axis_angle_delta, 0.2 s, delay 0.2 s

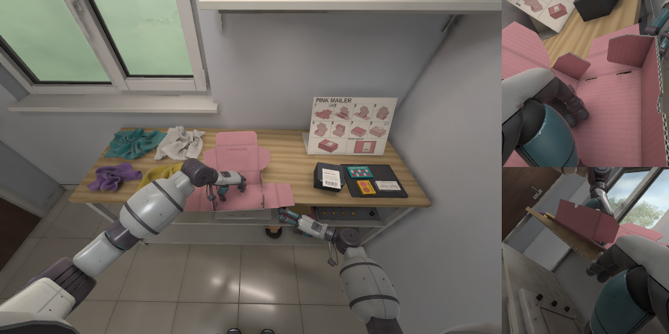R 504 -172 670, 42 54 -73, 30 68 67, 119, tips 21 -14 152, 30 130 153, 5 130 154. L 596 93 783, 1 0 -100, -59 80 -1, 73, tips 21 -11 153, 30 -105 155, 6 -105 155. Base. Head 1 50. Camera 139 1 1515, 64 1 -76, 2 -100 0

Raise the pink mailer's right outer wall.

right position: 0.7 1.2 6.9; rotation: -0.82 0.52 -0.25 0.6; thumb: 0.0 0.0 0.0; middle: 0.0 0.0 0.0
left position: -0.3 0.5 -2.0; rotation: 0.70 0.70 -0.08 2.4; gripper: 5.9; thumb: -0.2 -0.3 0.0; index: -0.1 0.0 0.0; middle: 0.1 0.5 0.1
base: 0.0 0.0 0.0
